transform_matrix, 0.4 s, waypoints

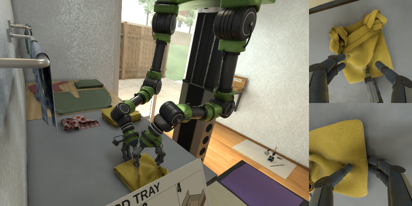R 424 95 842, -3 23 -97, 10 -97 -23, 36, tips 0 -27 145, 12 26 146, -12 26 146. L 410 198 907, 0 0 -100, 95 -31 0, 69, tips 0 44 145, 12 -42 147, -12 -42 146. Base. Camera 752 614 1382, -59 -73 -36, -80 59 12
right matrix: 0.995 0.101 -0.025 0.424 0.104 -0.967 0.231 0.095 -0.001 -0.232 -0.973 0.842; gripper: 0.036; thumb: 0.000 -0.027 0.145; index: 0.012 0.026 0.146; middle: -0.012 0.026 0.146
left matrix: 0.307 0.952 -0.002 0.410 0.952 -0.307 0.005 0.198 0.004 -0.004 -1.000 0.907; gripper: 0.069; thumb: 0.000 0.044 0.145; index: 0.012 -0.042 0.147; middle: -0.012 -0.042 0.146
base: 0.000 0.000 0.000

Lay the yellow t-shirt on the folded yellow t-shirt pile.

right matrix: 0.995 0.101 -0.026 0.424 0.104 -0.967 0.231 0.095 -0.002 -0.232 -0.973 0.840; gripper: 0.023; thumb: 0.000 -0.020 0.145; index: 0.012 0.019 0.146; middle: -0.012 0.017 0.146
left index: 0.012 -0.043 0.147; middle: -0.012 -0.043 0.146
